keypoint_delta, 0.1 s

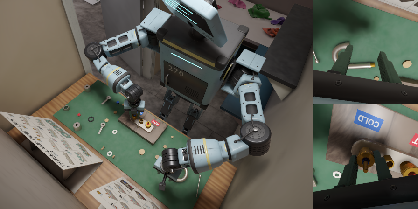R -61 966 605, 0 100 0, 100 0 -4, 31. L 104 915 249, -1 100 0, -84 0 54, 50. Base. Camera 1058, 6 81 58, 100 -7 0

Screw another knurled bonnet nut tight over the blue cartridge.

R499500500514500519487500480 L500500500 B500500500
